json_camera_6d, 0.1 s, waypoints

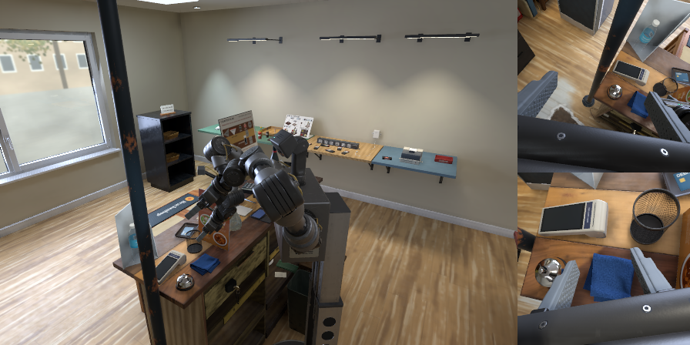R -273 299 1442, -61 67 41, 21 -37 91, 65. L -218 121 1051, -70 58 42, 23 -37 90, 110. Base. Camera 1001, 0 -92 -38
{"right": {"position": [-0.273, 0.299, 1.442], "rotation": [-0.763, -0.641, -0.087, 0.206, -0.369, 0.906], "gripper": 0.065}, "left": {"position": [-0.218, 0.121, 1.051], "rotation": [-0.679, -0.723, -0.128, 0.229, -0.373, 0.899], "gripper": 0.110}, "base": [0.000, 0.000, 0.000]}

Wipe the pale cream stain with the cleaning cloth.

{"right": {"position": [-0.254, 0.347, 1.443], "rotation": [-0.763, -0.642, -0.074, 0.219, -0.364, 0.905], "gripper": 0.065}, "left": {"position": [-0.218, 0.121, 1.051], "rotation": [-0.679, -0.723, -0.128, 0.229, -0.374, 0.899], "gripper": 0.110}, "base": [0.000, 0.000, 0.000]}
